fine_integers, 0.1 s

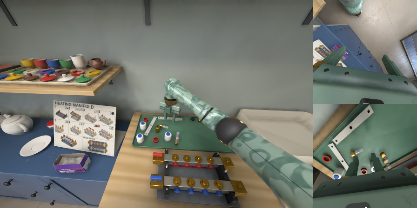R 583 -141 993, 0 -2 -100, -58 -82 2, 38. L 203 461 1124, 1 1 -100, -50 87 1, 110. Base. Head -6 36. Camera 139 -13 1430, 81 -9 -58, -11 -99 0
58329,-14054,99255,29781,-9430,71,3771,20346,46071,112390,-8120,30268,122,11000,0,0,0,-1125,6237

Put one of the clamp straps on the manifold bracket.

58398,-13869,99209,29752,-9420,66,3771,20428,46305,112272,-8125,30276,88,11000,1254,684,709,-1122,6237
